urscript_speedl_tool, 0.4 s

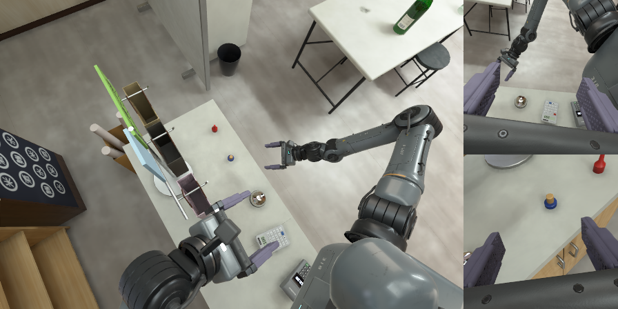R 230 1036 305, -83 56 4, 5 0 100, 94. L 73 457 7, 72 57 40, 48 0 -88, 94. Base. Camera 1186, 6 96 29, 100 -6 0

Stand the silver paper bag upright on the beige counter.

speedl(in_tool([0.000, 0.000, 0.000, 0.00, 0.00, 0.00]), a=5) # right
rq_move(0) # right
speedl(in_tool([0.000, 0.000, 0.000, 0.00, 0.00, 0.00]), a=5) # left
rq_move(0) # left
set_base([-0.055, -0.315, 0.429])
